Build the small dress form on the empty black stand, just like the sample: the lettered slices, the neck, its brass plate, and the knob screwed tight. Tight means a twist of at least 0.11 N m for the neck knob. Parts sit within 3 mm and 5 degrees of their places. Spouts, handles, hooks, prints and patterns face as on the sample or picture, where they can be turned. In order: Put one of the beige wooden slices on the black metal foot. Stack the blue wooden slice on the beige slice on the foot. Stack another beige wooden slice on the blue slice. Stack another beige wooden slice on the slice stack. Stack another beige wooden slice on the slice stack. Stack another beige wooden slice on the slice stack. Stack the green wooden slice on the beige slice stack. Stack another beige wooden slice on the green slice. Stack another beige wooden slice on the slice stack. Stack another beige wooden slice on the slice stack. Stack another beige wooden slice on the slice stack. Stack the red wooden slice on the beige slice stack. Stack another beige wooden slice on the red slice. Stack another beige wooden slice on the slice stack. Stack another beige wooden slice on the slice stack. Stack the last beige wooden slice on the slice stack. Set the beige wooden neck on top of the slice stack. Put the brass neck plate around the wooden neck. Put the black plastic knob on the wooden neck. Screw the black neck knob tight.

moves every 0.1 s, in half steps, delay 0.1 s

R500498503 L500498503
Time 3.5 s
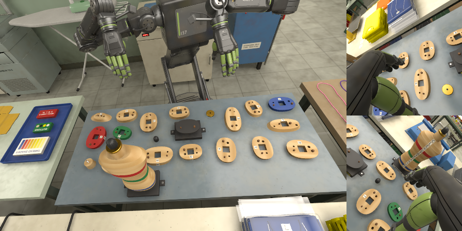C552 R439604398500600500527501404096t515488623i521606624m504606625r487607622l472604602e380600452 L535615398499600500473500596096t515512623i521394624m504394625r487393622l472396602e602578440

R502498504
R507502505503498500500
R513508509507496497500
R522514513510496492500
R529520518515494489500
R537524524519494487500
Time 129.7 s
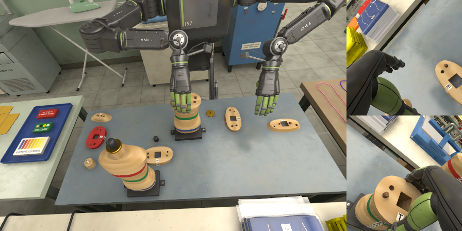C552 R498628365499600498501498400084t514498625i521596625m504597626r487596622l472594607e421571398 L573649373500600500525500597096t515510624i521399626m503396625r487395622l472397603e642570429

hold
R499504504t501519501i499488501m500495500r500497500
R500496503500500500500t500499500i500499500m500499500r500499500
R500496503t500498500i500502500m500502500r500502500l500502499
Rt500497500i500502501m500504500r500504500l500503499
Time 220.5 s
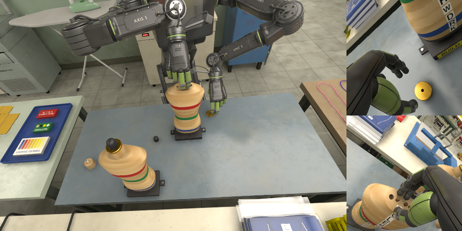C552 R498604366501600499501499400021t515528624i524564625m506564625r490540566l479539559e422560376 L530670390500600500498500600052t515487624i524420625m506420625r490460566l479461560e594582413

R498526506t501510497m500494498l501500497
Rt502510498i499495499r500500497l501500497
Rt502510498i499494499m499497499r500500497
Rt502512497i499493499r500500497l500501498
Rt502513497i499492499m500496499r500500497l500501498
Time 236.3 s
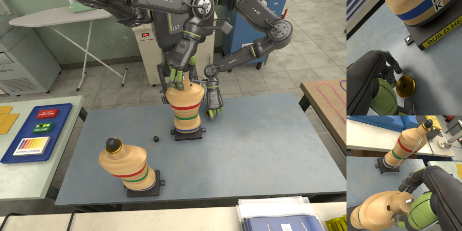C552 R498602365500600501433501426052t514513624i524580626m506581626r490542557l478541552e443531384 L527686391500600500498500600033t515487609i515420610m506457574r490460566l479461560e593600417

R499476502m500499500r500499506l501498504 Li500500501
R493452500r500499505l500500504
R469434493500494500500m500499500r500498503l500500504e458462532
R440430488500488500500r500500502l500500502e428456545 Lt501500501
R411462484500478500500r500500501e396488534
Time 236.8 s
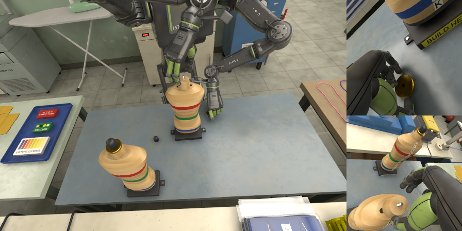C552 R494591364501600500435501424055t514512624i524582625m506582626r490540565l478539559e434524390 L527686391500600500498500600033t515487609i515420610m506457574r490460566l479461560e593600417

R397506480500466500500e373528521
R407552479500460500500e378562507
R431582484500456500500e400578501 Lt501501501i500499501
R455598491499454502500e420578500
R471602497499452502500e433572505
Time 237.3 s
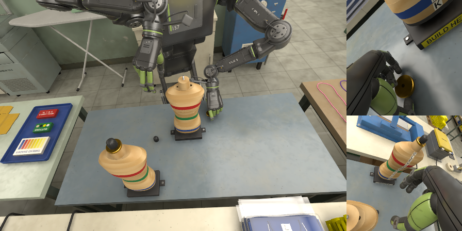C552 R471601359501600501466501406055t514512624i524582625m506582626r490540566l478539559e404540393 L527686391500600500498500600033t515486609i515420610m506457574r490460566l479461560e593600417

R478602500500450500500i500499500e443574509 Lt501501501
R480602501500450500500e440592512
R478604500500452500500e444600517
R477606498500452500500e450594526
R476606496498454499500e455576532 Lt502501501
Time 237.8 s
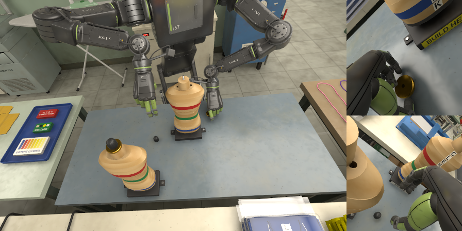C552 R465630358500600501512501401054t514512624i524581625m506582626r490540566l478539559e388563398 L527686391500600500498500600033t515487609i515420610m506457574r490460566l479461560e593599417

R476610496498456499500e468564529 L502504504i500498501
R478612497500458500500e480556518
R478608497500464500500e491548513
R482586497498476499500 Li499498501
R488558499498486499500
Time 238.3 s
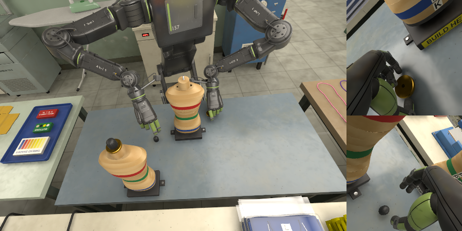C552 R459659357500600501548501412054t514512624i524581625m506581626r490540566l478539559e383577402 L527686391500600500498500600033t515486609i515420610m506457574r490460566l479461560e594600417

R496528499500492500500
hold
hold
Lt502502501i499497501
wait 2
R500498500
hold
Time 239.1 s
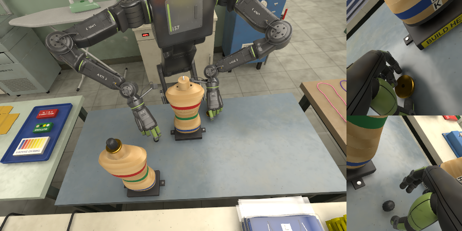C552 R458665356500600501552500415054t514512624i524581625m506581626r490540566l478539559e384578402 L527686391500600500498500600033t515486609i515420610m506457574r490460566l479461560e594600417

R502498501
R502498501
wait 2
Lt503490497i502510497
Lt501493499i501508498m500500499r500500499l500500499
Lt500485497i502515495m500500497r500500497l500500497
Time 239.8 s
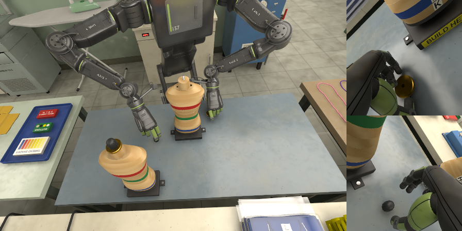C552 R458665356500600501552500415054t514512624i524581625m506581626r490540566l478539559e384578402 L527686391500600500498500600024t517481608i516427608m506457574r490460566l479461559e593600417

Lt501481493i503517491
L502486501m500500497r500500497l501500497
L502464501t502481492i503517492m500500497r500500497l501499498
L502434501i503516493m500500497l501499498e512456494
L500402503500502500500t501484494i502515494m500500497r500500497l500500498e516432491
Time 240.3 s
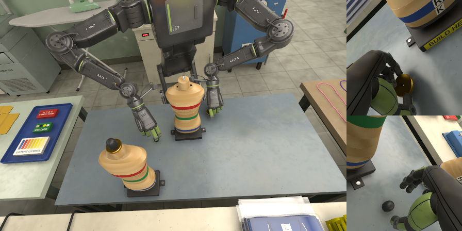C552 R458665356500600501552500415054t514512624i524581625m506581626r490540566l478539559e384578402 L527679391500600500498500600021t517478607i517428607m506457569r490460561l479460555e595595416

L500382503500506500500t501485495i502513495m500500497l500500498e522418496
L500374503500510500500t501487495i502512495m500500497r500499497l500500498e523410502
L502374504500512500500t501488495i502511496m500500497l500499498e523404506
L501374506501514498500t500489496i501510497m500500497e521406515
L499374504503516500500i501509497m500499498r499499499l500499499e526404526
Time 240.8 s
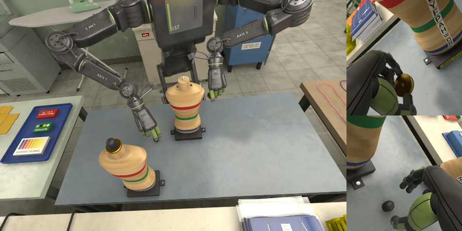C552 R458665356500600501552500415054t514512624i524581625m506581626r490540566l478539559e384578402 L527646391500600500507500600021t517478607i517428607m506457564r491459557l479459552e601571418

L500372503502518501500t500490497r499499499l500499499e524402536
L500372503500518500500i501508497m500499499e524408543
L500374503500518500500t500491497r500499499e520416548
L500374503502520501500e521428554
L500374503502520501500r500499499e517436553
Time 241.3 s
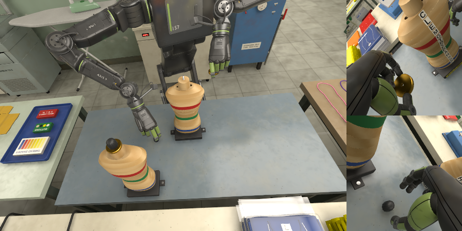C552 R458665356500600501552500415054t514512624i524581625m506581626r490540566l478539559e384578402 L527611391500600500524500597022t517478607i517428607m506455563r490458556l478458551e607547430

L493378493502520501500e503448538
R502498501 L477386474500520500500e483458510
L457412450500518500500e462472478
L439448423502516501500e441486449
L429480409502516501500e428502432
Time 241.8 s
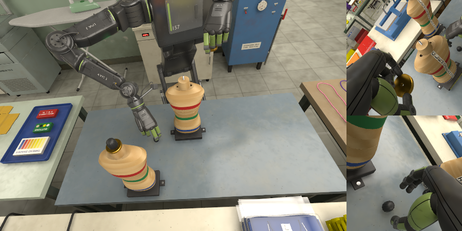C552 R458665356500600501552500415054t514512624i524581625m506581626r490540566l478539559e384578401 L519586379500600500540500592022t516478607i517428607m506455563r490457556l478458551e600537429

L428500408500514500500e424512430
L437510422499510502500e434518441
L456510445499506502500e448516459
L477506470
L492502490
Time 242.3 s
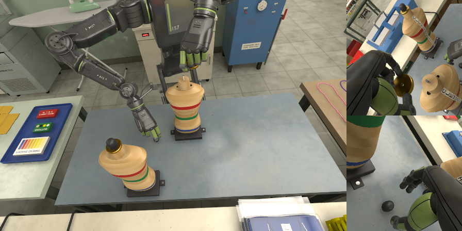C552 R458665356500600501552500415054t514512624i524581625m506581626r490540566l478539559e384578402 L504587360500600501548499588022t516478607i517428607m506455563r490457556l478458551e584540416

L500498500497500500500
hold
hold
hold
L502500504
L504498505
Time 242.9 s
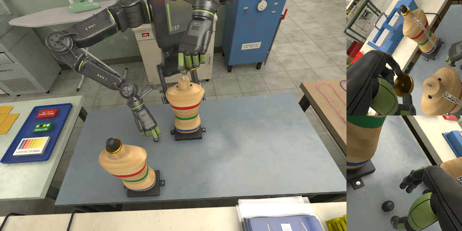C552 R458665356500600501552500415054t514512624i524581625m506581626r490540566l478539559e384578402 L504587360500600500548500588022t516478607i517428607m506455563r490457556l478458551e584540416

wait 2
L502498504
Lt501492497i501507497
L499498504
L490504510
L477510518
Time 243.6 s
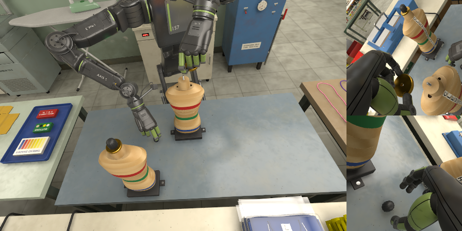C552 R458665356500600501552500415054t514512624i524581625m506581626r490540566l478539559e384578402 L503587360500600500548500588022t517478607i517428607m506455563r490457556l478458551e584540416

L472522522t501490497i501508497
L472532522497500500500t501489497i501510497
L484530513
L495522507
L502516504
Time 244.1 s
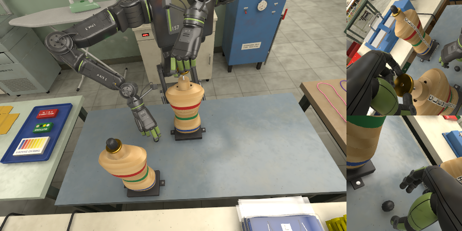C552 R458665356500600501552500415054t514512624i524581625m506581626r490540566l478539559e384578402 L497594364500600499548501588022t517478607i517428607m506455563r490457556l478458551e581542414

L502512504
L503506502
hold
hold
L500496503
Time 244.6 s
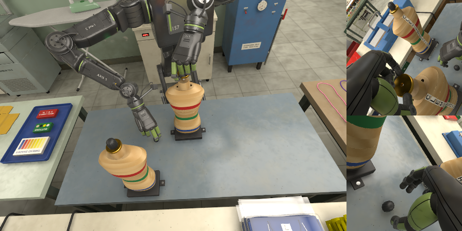C552 R458665356500600501552500415054t514512624i524581625m506581626r490540566l478539559e384578402 L497597364500600499548501588022t517478607i517428607m506455563r490457556l478458551e581543413

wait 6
L500500503t501490497i501509498
L500502503
L502504504
L502504504
L502506504t501491497i501508497
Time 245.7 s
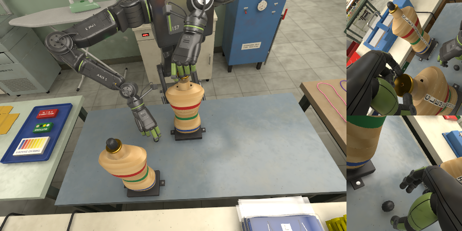C552 R458665356500600501552500415054t514512624i524581625m506581626r490540566l478539559e384578402 L497598364500600499548501588022t517478607i517428608m506455563r490457556l478458551e581543413

hold
hold
hold
L500502503
L500510503
L500512503
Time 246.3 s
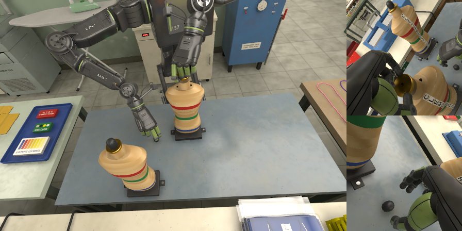C552 R458665356500600501552500415054t514512624i524581625m506581626r490540566l478539559e384578402 L497600365499600499548501588022t517478607i517428608m506455563r490457556l478458551e581544412

L503510502e497500498
L503508502
L500504503
hold
hold
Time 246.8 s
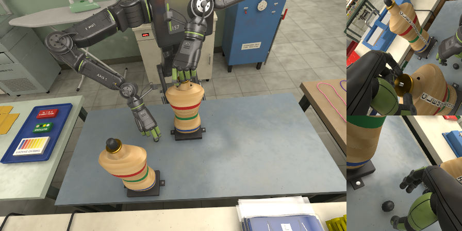C552 R458665356500600501552500415054t514512624i524581625m506581626r490540566l478539559e384578401 L497602364499600499548501588022t517479607i517428608m506455563r490457556l478458551e581544412

R504516505t501505500i500495500m500495500 L502498504t500493498i501506498
R504534508 L504496505t500498500i500502500
R503546507t500505500i500495500m500494500 Lt500501500i500499500
R502548504t500504500i500496500m500495500 L503496502t499503500i499497500
R502544504t500504500 Lt498505500i500495499
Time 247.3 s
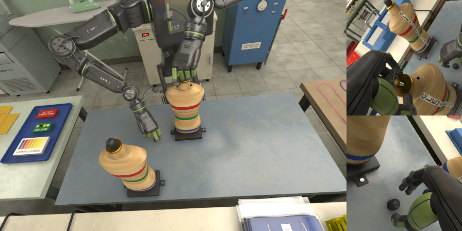C552 R458673357500600501552501415043t515517624i524576626m506575626r490540566l478539559e387583399 L497602365499600499548501588023t517479607i516427608m506455563r490457556l478458551e581544412

R502534504 Lt498509503i499492503m500501505r500500503l501502502
R502516501t501510498i499494499m500494498r500500498l500501499 Lt499506503i499494503m500502507r500501504l500501503
Rt500502500i500498500m500498500r499500500l501500500 L500494503t500502502i499497502m500502507r500502507l500502506
Rt500499500i500501500m500501500r500500501 L500474503m500500506r500501504l500501504
Rl500500501 L504448505m500499504r500500504
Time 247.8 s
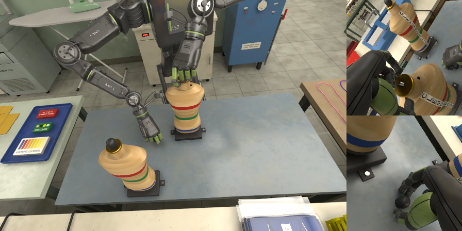C552 R458680357500600501552501415031t516524624i524571625m506570625r490540565l479539559e388586398 L497601364499600499548501588034t516487610i515419610m506458570r490459562l478460556e581544413

L514418508500498500500m500499503r500500502l500500502
L530400513500494500500r500500502e514456532
L562412523500486500500r500500502e538458546
L594438534500476500500l501500501e559470556
L611466536502468501500r500501501e570484561
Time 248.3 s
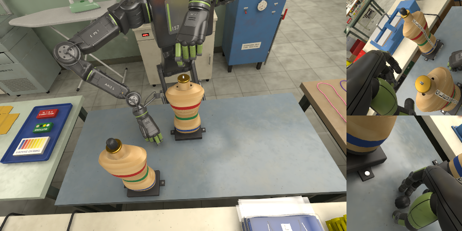C552 R458680357500600501552500415036t515521624i524573625m506572625r490540566l478539560e388586398 L507580368499600499541502591034t516487610i515419610m506457574r490459565l478460558e590534423

L619486536503464500500r500501501e571494562
L619498536501464498500l500500501e569502565
L619500536501464498500e567508569
L620500537501468498500e565516572
L622498539501474498500e566526577
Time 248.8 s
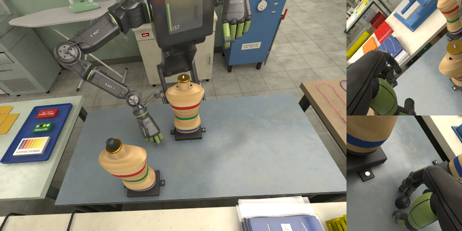C552 R458679357500600501552500415036t515521624i524573625m506572625r490540566l478539560e388586398 L539578377499600499509501600034t516487610i515419610m506457574r490460566l479461560e610535442

L622502539501484498500e565540582
L621508540e561552587
L611530536e555562585
L598560531
L567592520
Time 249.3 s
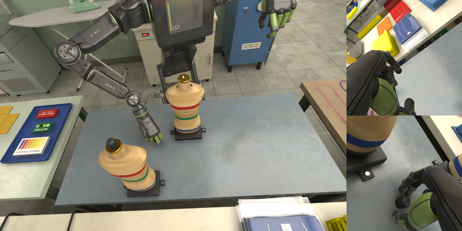C552 R459679357500600501552500415036t515521624i524573625m506572625r490540566l478539560e388586398 L570583387500600499499501600034t516487610i515419610m506457574r490460566l478461560e626551466

L535610510
L512618504
L502614501e508538503
L499590502e504524498
L499562502e502516497
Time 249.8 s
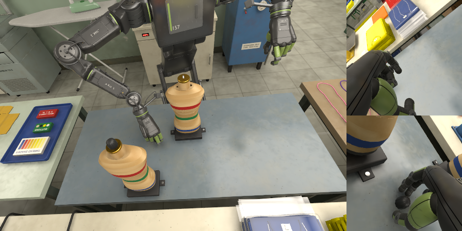C552 R459679357500600501552501415036t515521624i524573625m506572625r490540566l478539560e388586398 L578613389500600500500500600034t516487610i515419610m506457574r490460566l478461560e630563470

L500530503
hold
hold
hold
L499498502
hold
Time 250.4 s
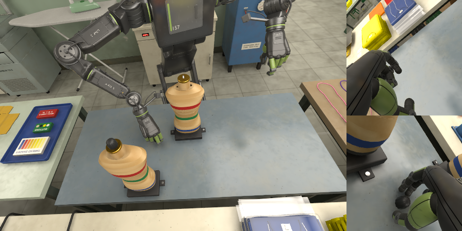C552 R459679357500600501552501415036t515521624i524573625m506572625r490540566l478539560e388586398 L577619389500600500500500600034t516487610i515419610m506457574r490460566l479461560e630564470

hold
R498500503
hold
R499498502
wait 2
Rt500511500i500488500m500488500
hold
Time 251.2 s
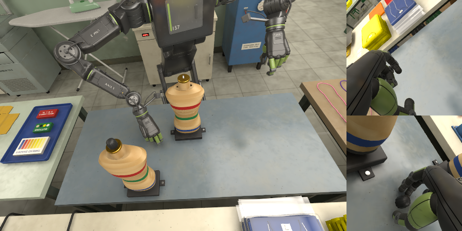C552 R458680357500600501552501415036t515522624i524573625m506572625r490540566l478539560e388586398 L577619389500600500500500600034t516487610i515419610m506457574r490460566l478461560e630564469

Rt500511500i500488500m500489500
Rt500498500m500500499
Rt500504499i499499499m500497498r500500499
Rt501510497i499498498m500494497r500500497l501500497
Rt501514496i499498498
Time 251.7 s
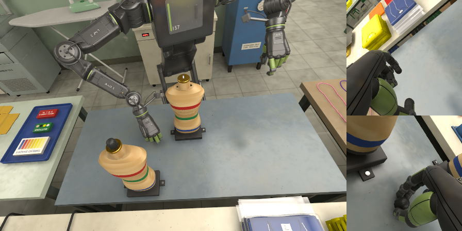C552 R458679357500600501552501415020t515527625i524560625m506564625r490540566l478539560e388586398 L577619389500600500500500600034t516487610i515419610m506457574r490460566l478461560e630564469

Rt500510497r500500497
R500486503m500493498r500500497l501500497
R500464503i500496499r500500497
R500434500500498500500r500500497
R500404500500494500500r500500497l500500498
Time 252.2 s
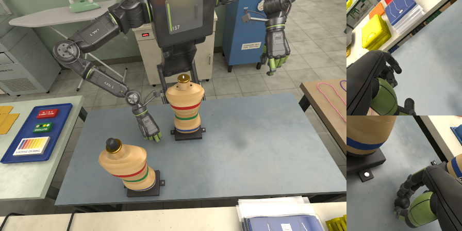C552 R458675357500600501552501415018t516529624i524561625m506564626r490540561l479539555e385582400 L577619389500600500500500600034t516487610i515419610m506457574r490460566l478461560e630564469

R500384500500486500500
R499378502502474501500
R499380502502464501500t500512497m499493497r499501498l500501498
R502382501502460501500t500513497i499496499m499492497
R502382501503460500500t500514496
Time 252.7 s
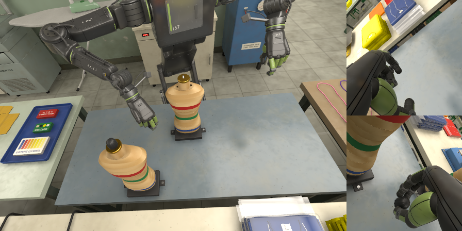C552 R458643357500600500570500428018t516529624i524560625m506564626r490540557l479540552e378571410 L577619389500600500500500600034t516487610i515419610m506457574r490460566l478461560e630564470

R500380500503460500500i499495499m500491497r500502499l500501499
R503376500501466498500
R509374501500478500500
R522378503500488500500
R541384504
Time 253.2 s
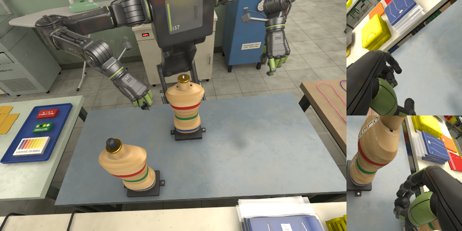C552 R459610357500600500587500451018t516529624i524560625m506564626r490542556l478541551e378565411 L577619389500600500500500600034t516487610i515419610m506457574r490460566l478461560e630564469

R566396507t499511497i499496499m500492497r500501499l500501500e540440457
R588412510t499509498i499498499m500493497
R600428514
R605440514
R594452512e567444459
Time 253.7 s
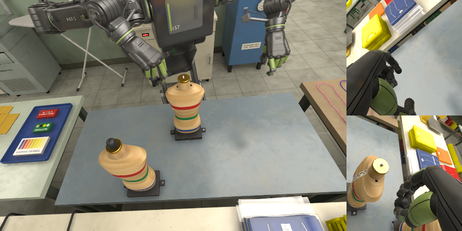C552 R481586359500600500588501452018t515529624i523561625m506564626r490543556l478542551e393549398 L577619389500600500500500600034t516487610i515419610m506457574r490460566l478461560e630564469

R571466510e553456473
R540480509e532476486
R514492505
hold
hold
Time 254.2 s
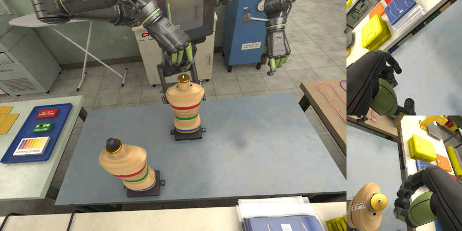C552 R494580361499600500588501452018t515529624i523561625m506564626r490543556l478542551e401542394 L578619389500600500500500600034t516487610i515419610m506457574r490460566l478461560e630564470

hold
hold
R497498500
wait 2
R498498503
hold
R499498504
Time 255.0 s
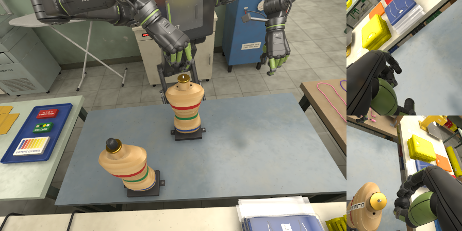C552 R494580361500600500588500452018t515529624i523561625m506564626r490543556l478542551e401543394 L578619389500600500500500600034t516487610i515419610m506457574r490460566l478461560e630564470

R507502515
R513508526
R517520531
R515530530
R508528520
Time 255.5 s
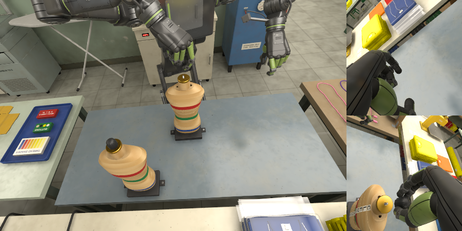C552 R496583365500600500588500452018t515529624i523561625m506564626r490543556l478542551e401542394 L578619389500600500500500600034t516487610i515419610m506457574r490460566l478461560e630564470

R501520508
R499516502
R499514502
hold
hold
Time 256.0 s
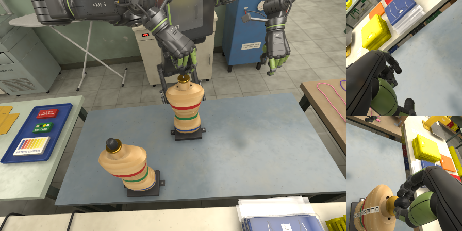C552 R498589367500600501588501452018t515529624i523561625m506564626r490543556l478542551e402544393 L578619389500600500500500600034t516487610i515419610m506457574r490460566l478461560e630564470

hold
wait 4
R498502499
R497506498
R497506498
R499504502
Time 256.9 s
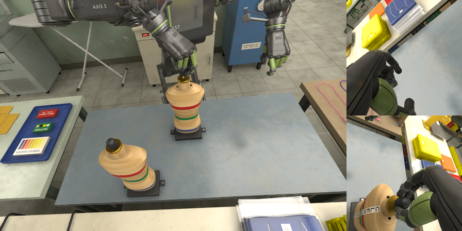C552 R497590367500600500588501452018t515529624i523561625m506564626r490543556l478542551e401544392 L578619389500600500500500600034t516487610i515419610m506457574r490460566l478461560e630564470

R498504503
R498506503e499496502
R499510502
R499510502
R499506502t499511497i500499500
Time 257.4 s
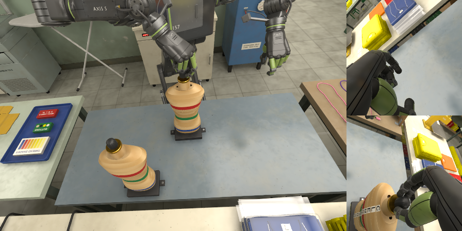C552 R497593367500600501588501452018t515529624i523561625m506564626r490543556l478542551e401545392 L578619389500600500500500600034t516487610i515419610m506457574r490460566l478461560e630564470

R498500503498500499500
hold
Rt500512497i500497500m499491497
R499500502i500497499
Lt500502503i499497505
Lt503508510i499489512
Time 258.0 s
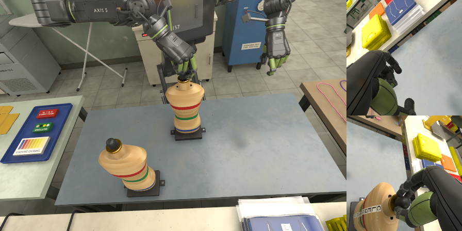C552 R497593367500600500588500452018t515529624i524560625m505564626r490543556l478542551e401545392 L578619389500600500500500600035t516487611i515418612m506457574r490460566l478461560e630564470

Lt500516513i500481513
Lt497521509i501483508
Lt499517503i502488501
Lt501508500i501495499
Lt500503500
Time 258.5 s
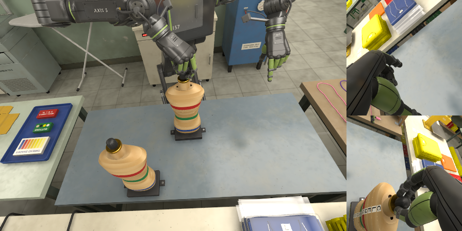C552 R497593367500600500588500452018t515529624i524560625m505564626r490543556l478542551e401545392 L578619389500600500500500600071t516511623i515395624m506457574r490460566l479461560e630564469

hold
hold
Rt500513496m500491496
Rt500514496i499497499
hold
R499498502500504500500 L499492502500500503500t500490501i499515502
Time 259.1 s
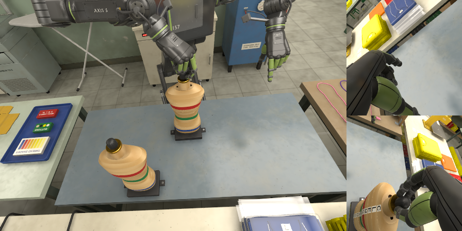C552 R497593367500600500588500452018t515529624i524560625m505564625r490543556l478542551e401545392 L578619389500600500500500600072t515512623i515394623m506457574r490460566l479461560e630564469

R497498500500518500500 L499472502500500507500t500486501i499518502
R497498500500534500500 L494448498501500513500t500486501i500515501
R499498502500552500500 L474426492501502523500i500505500
R497498500498564499500e531458505 L449420482502502533500i500504500
R497498500498568499500 L426440473503504541500t500498498
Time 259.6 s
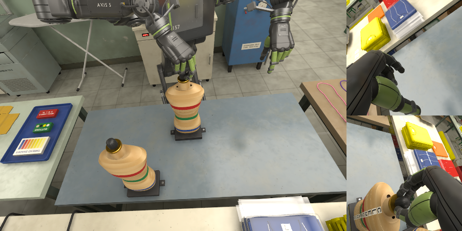C552 R497593367500600501569500428018t515530624i524561625m505564625r490543556l478542551e405538393 L574606388486599501500499600046t515495626i515412625m506457574r490460566l478461560e629561469

R497496500498568499500 L411464467501504547500t500502500i500503500e489488456
R497496500500570500500 L406484464500502549500t500496500i501508500m500500499r500500498l500500499e488498450
R496496502500570500500 L408492465502502550500t500499500i501500500m500500501r499500500l501500500e488508448
R496496502498570499500 L408496465502502550500t500494500i500504500m500500499r500500499l500500499e489516449
R496496502498570499500 L406498464500502549500t500497500i500497500m500500501r500500501l500500501e486520444
